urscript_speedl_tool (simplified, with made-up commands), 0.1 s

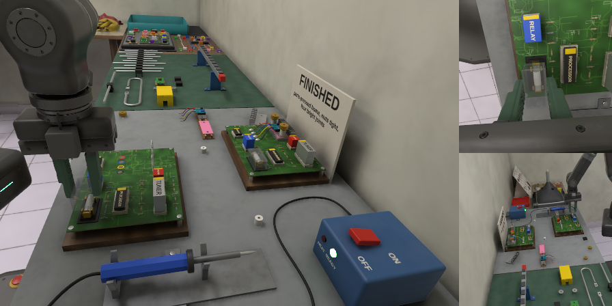R -200 284 354, 0 100 0, 97 0 23, 26. Base. Camera 361, 3 51 86, 100 -7 0

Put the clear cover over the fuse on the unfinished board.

speedl(in_tool([-0.001, 0.002, 0.072, 0.00, 0.00, 0.00]), a=5)
rq_move(254)
set_base([0.000, 0.000, 0.00])
